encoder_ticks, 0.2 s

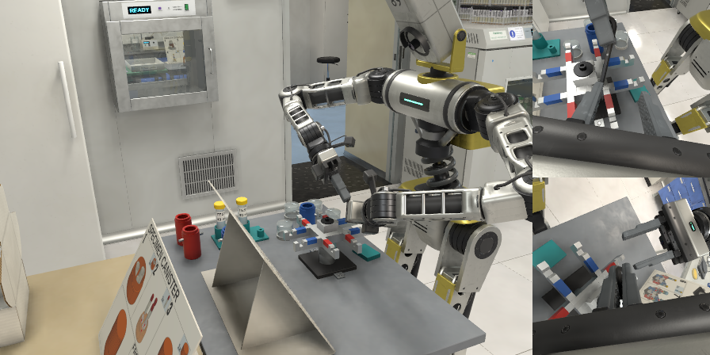R joints 74 48 -94 124 -82 36 -100, 319 8 200, -8 78 -62, 32 61 72, 5. L joints 66 60 -90 113 -50 51 -93, 321 87 168, -26 -80 -54, -90 40 -16, 50. Torso joints 474. Base. Camera 959 1025 722, -35 -86 -36, -92 39 -3
2895,2591,982,3459,1111,2455,915,5,2797,2733,1021,3332,1477,2626,989,50,474,0,0,2048

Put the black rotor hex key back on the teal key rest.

2913,2596,969,3478,1047,2441,1072,0,2768,2775,1020,3350,1480,2628,948,90,474,0,0,2048
